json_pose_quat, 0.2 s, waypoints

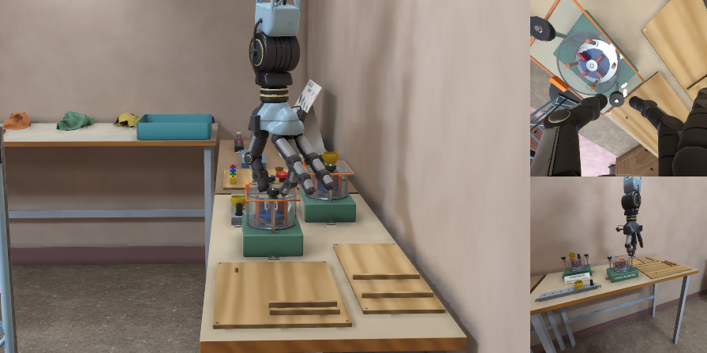R 512 -174 151, 0 0 -100, 47 -88 0, 37, tips 0 -32 176, 30 125 157, 0 29 178, -30 124 157. Camera 5 -1648 484, 31 93 -20, 95 -31 0
{"arm": {"position": [0.512, -0.174, 0.151], "rotation": [0.002, 0.970, 0.242, 0.002], "gripper": 0.037, "thumb": [0.000, -0.032, 0.176], "index": [0.030, 0.125, 0.157], "middle": [0.000, 0.029, 0.178], "ring": [-0.030, 0.124, 0.157]}}

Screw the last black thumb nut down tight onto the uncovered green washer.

{"arm": {"position": [0.512, -0.173, 0.151], "rotation": [0.002, 0.885, 0.466, -0.004], "gripper": 0.036, "thumb": [0.000, -0.031, 0.176], "index": [0.030, 0.124, 0.157]}}
